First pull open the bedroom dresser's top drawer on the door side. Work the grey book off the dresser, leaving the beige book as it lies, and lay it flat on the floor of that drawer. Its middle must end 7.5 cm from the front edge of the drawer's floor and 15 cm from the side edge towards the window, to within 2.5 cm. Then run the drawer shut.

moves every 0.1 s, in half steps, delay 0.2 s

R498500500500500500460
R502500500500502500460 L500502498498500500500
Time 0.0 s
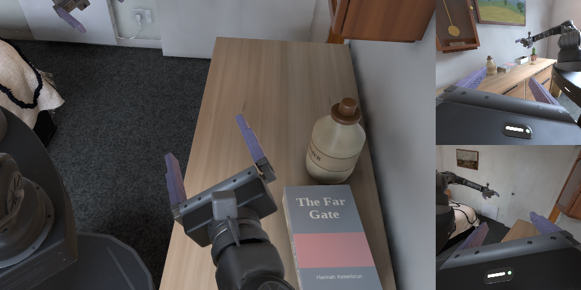C548 R494600350475507596587457526110e435573254 L426611463570507429431531435110e310592465

R506502499500506502460 L504506496494500501500
R510504499497512506500 L509512493488500503500
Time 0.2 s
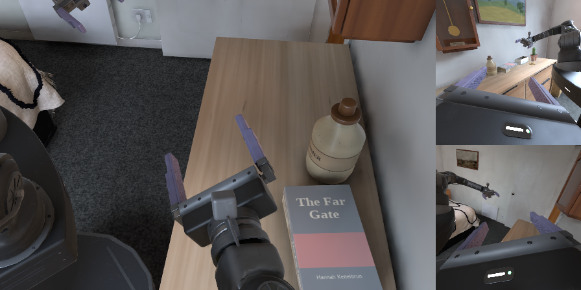C548 R494600350475507597587457526110e435573254 L427611463570507429431531435110e310592465

R516508500497518508460 L515520489482498504500
R522512498497524510460 L519528488475498508500
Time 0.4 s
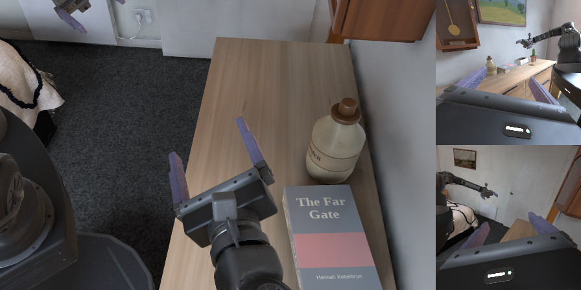C548 R495600350478507597588459523099e435573253 L427612463570505429431528434110e310592465

R526514499495530512460 L522532484469498509500
R530514499495532514460 L526536482467498509500
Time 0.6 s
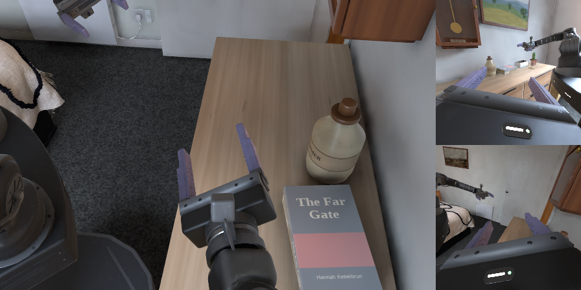C548 R498602350488508599592463514076e431571253 L430615461570500429430519431110e312596467

R530516497495532514460 L526536484467498507500
R530516497495532514460 L526536484467498507500
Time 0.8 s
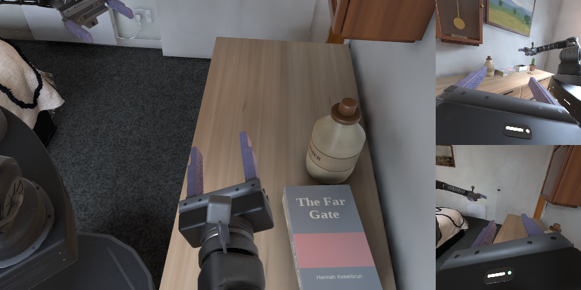C548 R500603350497509600594467506063e429570253 L432618460571494430430510429110e313598467

R528516497495532514460 L526538484467498509500e516552504
R529516495495534514460 L526538484467498509500
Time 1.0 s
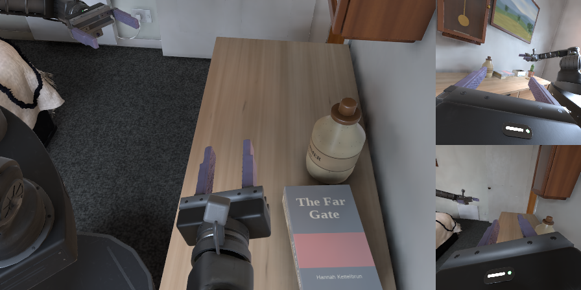C548 R505606349511512599596473493040e424567254 L436624458572486432431496428110e315606468

R531516495495534514500 L526538484467498509500
R531516495495532514500 L528536485467498509500
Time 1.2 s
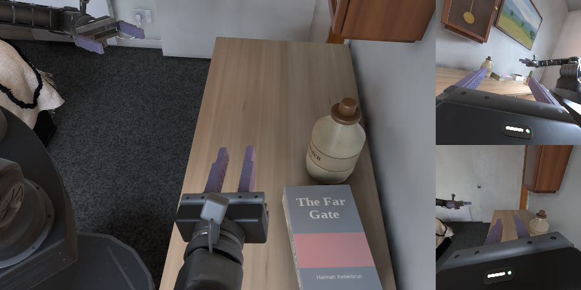C548 R507607349520514597596477484027e422566254 L438627456572481434431487429110e316609469

R529516495495532514500 L527538487467498509500
R529518495495532514500 L527538487467498511500
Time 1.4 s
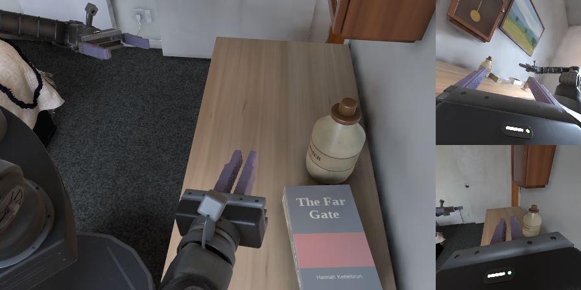C548 R511609348533518592594483470004e417564255 L442632454574473438433473431110e319617469

R529518493495532514500 L525538486467498509500
R529518493495532514500 L527538487467498509500
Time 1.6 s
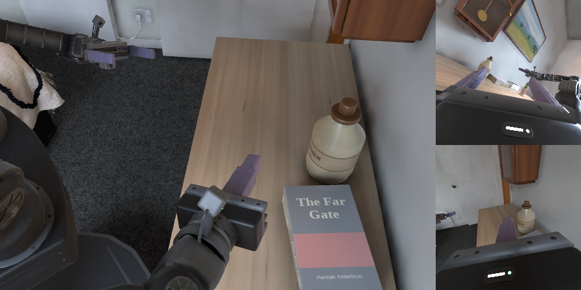C548 R515611348544522587590487458000e415562256 L445637453575468442434461435110e321622468

R527518493495534514500 L527538487467498509500e513550485
R527516493495534514500 L527538487467498509500
